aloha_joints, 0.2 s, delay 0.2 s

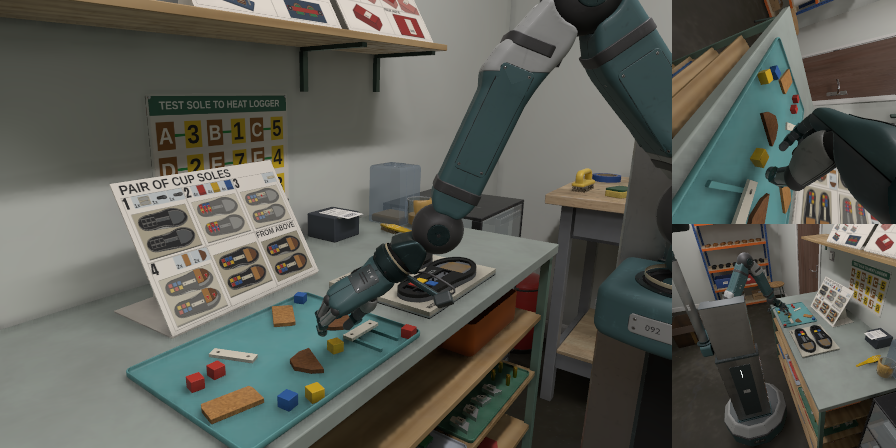R joints 58 28 130 -27 -49, 322 -441 51, -20 -54 -82, 94 -35 0, 17, tips 15 24 124, 15 70 125, 6 43 74. Torso joints 630. Base. Camera 889 52 422, -73 -64 -25, -66 75 0
[1.004, 0.489, 2.274, -0.480, -0.861, 0.18, 0.015, 0.024, 0.124, 0.015, 0.070, 0.125, 0.006, 0.043, 0.074, 0.630, 0.000, 0.000, 0.000]

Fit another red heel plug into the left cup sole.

[1.003, 0.461, 2.247, -0.424, -0.772, 0.18, 0.015, 0.024, 0.124, 0.015, 0.070, 0.125, 0.006, 0.043, 0.074, 0.630, 0.000, 0.000, 0.000]
